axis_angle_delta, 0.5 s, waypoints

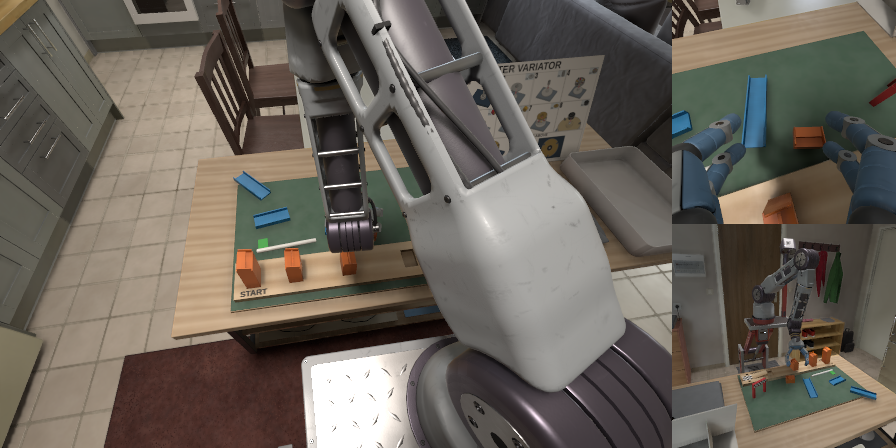R 612 70 124, 65 -18 -74, -26 -96 0, 88, tips 18 -52 146, 18 51 146, -18 52 146, -18 -52 147. Base. Head -8 55. Camera 170 180 736, 57 -8 -82, -14 -99 0

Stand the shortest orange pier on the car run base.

position: -0.4 -3.9 -2.9; rotation: 0.14 0.99 0.00 0.5; gripper: 8.8; thumb: 0.0 0.0 0.0; index: 0.0 0.0 0.0; middle: 0.0 0.0 0.0; ring: 0.0 0.0 0.0
